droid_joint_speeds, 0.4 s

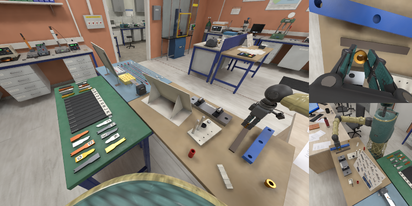R joints 99 66 81 107 94 89 -9, 696 -401 95, -1 0 -100, -76 65 1, 31. Torso joints 606. Base. Camera 130 26 613, 72 24 -65, 32 -95 0

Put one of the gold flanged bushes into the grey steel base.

[-0.04, -0.43, -0.04, -0.29, 0.03, -0.10, 0.12, 1.00, -0.001, 0.000, 0.000, 0.000]
